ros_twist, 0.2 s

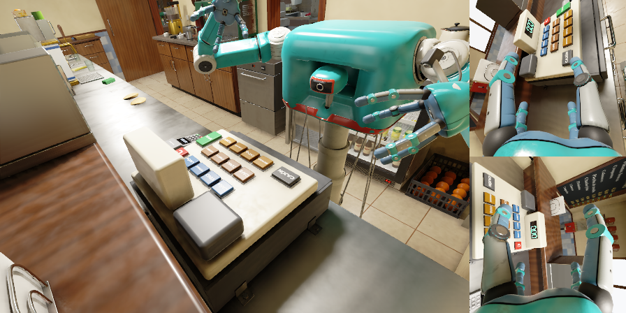R 410 -163 1361, 74 58 -35, 68 -64 37, 126, tips 0 -73 123, 72 0 123, 0 72 123, -72 0 123. L 427 293 1214, 48 -73 -49, -84 -55 -2, 104, tips 0 54 130, 64 0 127, 0 -64 127, -64 0 127. Camera 829 423 1445, -47 -66 -59, -77 63 -11

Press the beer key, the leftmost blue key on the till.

right_twist: {linear: {x: 0.000, y: 0.000, z: 0.000}, angular: {x: 0.00, y: 0.00, z: 0.00}}
right_gripper: {position: 0.126}
right_thumb: {thumb_x: 0.000, thumb_y: 0.000, thumb_z: 0.000}
right_index: {index_x: 0.000, index_y: 0.000, index_z: 0.000}
right_middle: {middle_x: 0.000, middle_y: 0.000, middle_z: 0.000}
right_ring: {ring_x: 0.000, ring_y: 0.000, ring_z: 0.000}
left_twist: {linear: {x: 0.000, y: 0.000, z: 0.000}, angular: {x: 0.00, y: 0.00, z: 0.00}}
left_gripper: {position: 0.000}
left_thumb: {thumb_x: 0.000, thumb_y: -0.227, thumb_z: -0.079}
left_index: {index_x: -0.129, index_y: 0.000, index_z: 0.001}
left_middle: {middle_x: 0.000, middle_y: 0.129, middle_z: 0.001}
left_ring: {ring_x: 0.129, ring_y: 0.000, ring_z: 0.001}
